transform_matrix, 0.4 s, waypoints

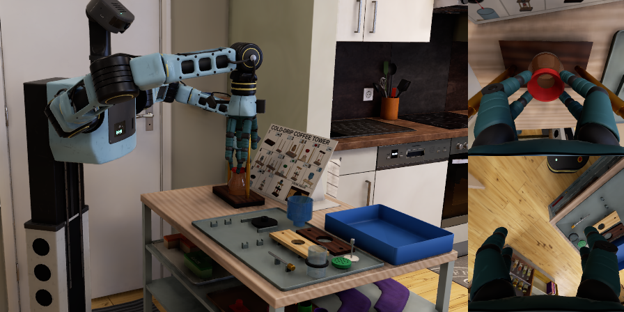R 524 -231 1214, 0 0 -100, 0 100 0, 112, tips 19 -66 131, 19 66 131, -19 66 131, -19 -66 131. L 356 582 950, 1 0 -100, 61 -80 1, 39, tips 19 27 130, 19 -28 131, -19 -29 131, -19 28 131. Base. Camera 775 -1520 1509, -20 95 -23, 98 21 3
right matrix: -1.000 0.000 -0.001 0.524 0.000 1.000 -0.002 -0.231 0.001 -0.002 -1.000 1.214; gripper: 0.112; thumb: 0.019 -0.066 0.131; index: 0.019 0.066 0.131; middle: -0.019 0.066 0.131; ring: -0.019 -0.066 0.131
left matrix: 0.796 0.605 0.006 0.356 0.605 -0.796 -0.004 0.582 0.002 0.007 -1.000 0.950; gripper: 0.039; thumb: 0.019 0.027 0.130; index: 0.019 -0.028 0.131; middle: -0.019 -0.029 0.131; ring: -0.019 0.028 0.131
base: 0.000 0.000 0.000

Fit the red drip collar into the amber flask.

right matrix: -1.000 0.000 -0.002 0.524 0.000 1.000 -0.002 -0.231 0.002 -0.002 -1.000 1.214
left matrix: 0.796 0.605 0.006 0.355 0.605 -0.796 -0.004 0.580 0.002 0.007 -1.000 0.946; gripper: 0.025; thumb: 0.019 0.016 0.128; index: 0.020 -0.009 0.126; middle: -0.018 -0.009 0.125; ring: -0.018 0.008 0.125
